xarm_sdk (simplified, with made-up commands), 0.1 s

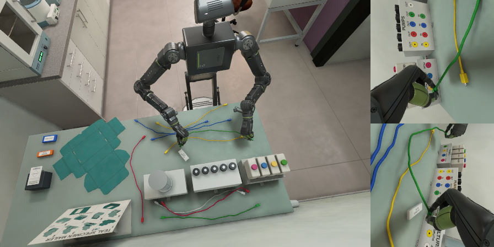R 499 -255 90, 63 -29 -72, 41 91 0, 1, tips 15 35 124, 16 58 126, 6 45 63, -10 41 57, -22 42 52. L 530 199 80, 50 50 -70, -70 72 2, 1, tips 15 -36 124, 16 -58 126, 6 -45 63, -10 -42 56, -22 -41 51. Base. Camera 867 -200 1175, -42 -1 -91, 14 99 -7
right.set_servo_cartesian([499.1, -255.3, 89.9, -179.6, 43.7, 156.1])
right.set_gripper_position(12)
right.move_thumb(15.1, 34.8, 124.4)
right.move_index(15.8, 57.5, 125.6)
right.move_middle(6.3, 44.8, 63.4)
right.move_ring(-10.3, 41.3, 56.9)
right.move_little(-21.7, 41.7, 51.5)
left.set_servo_cartesian([530.2, 199.2, 79.7, 178.3, 45.2, -137.1])
left.set_gripper_position(8)
left.move_thumb(15.1, -35.7, 124.0)
left.move_index(16.1, -58.0, 125.7)
left.move_middle(6.4, -45.3, 63.0)
left.move_ring(-10.0, -41.6, 56.2)
left.move_little(-21.8, -41.3, 51.0)
base.move(0.0, 0.0, 0.0)

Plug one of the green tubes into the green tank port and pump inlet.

right.set_servo_cartesian([516.5, -226.1, 96.6, -179.7, 43.6, 161.1])
right.set_gripper_position(0)
right.move_thumb(16.6, 48.0, 120.1)
right.move_index(17.8, 45.5, 121.6)
right.move_middle(6.2, 44.9, 63.3)
right.move_ring(-10.4, 41.9, 56.4)
right.move_little(-21.5, 41.7, 51.0)
left.set_servo_cartesian([545.5, 220.2, 86.9, 178.4, 44.4, -146.1])
left.set_gripper_position(0)
left.move_thumb(17.6, -58.2, 115.1)
left.move_index(19.6, -35.0, 115.7)
left.move_middle(6.3, -44.9, 62.9)
left.move_ring(-10.6, -42.5, 55.7)
left.move_little(-21.4, -41.4, 50.9)
